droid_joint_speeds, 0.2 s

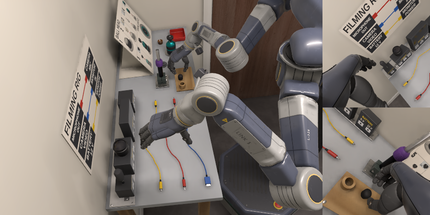R joints -49 67 111 101 -25 -70 -88, 487 -197 67, -1 0 -100, 96 29 -1, 35, tips 15 22 124, 21 72 125, 4 72 126, -13 72 122, -27 75 110. L joints 83 74 -50 108 74 -96 13, 418 397 351, 0 0 -100, -100 0 0, 96, tips 15 12 123, 21 -106 124, 4 -106 125, -13 -107 122, -28 -104 102. Torso joints 631. Base. Camera 292 782 954, 21 -62 -76, -98 -18 -12

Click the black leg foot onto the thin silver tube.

[0.01, -0.18, 0.12, -0.19, 0.20, 0.14, -0.05, 0.63, 0.000, 0.000, 0.000, 0.000, 0.000, 0.000, 0.000, 0.000, 0.000, 0.000, 0.000, 0.000, 0.000, 0.000, 0.000, 0.00, 0.00, 0.00, 0.00, 0.00, 0.00, 0.00, 0.00, 0.000, 0.000, 0.000, 0.000, 0.000, 0.000, 0.000, 0.000, 0.000, 0.000, 0.000, 0.000, 0.000, 0.000, 0.000, 0.000, 0.000, 0.000, 0.00]
